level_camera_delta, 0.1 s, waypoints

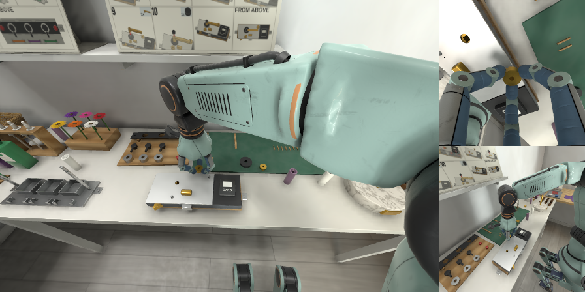R -65 381 279, 1 100 1, 87 -1 50, 19, tips 0 -18 146, 16 9 146, -15 9 146. Base. Head 3 45. Camera 468, 0 71 70, 100 0 0

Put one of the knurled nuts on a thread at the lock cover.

R460490450499493501486t500511495i486491492m514492492 B500500500 E498501
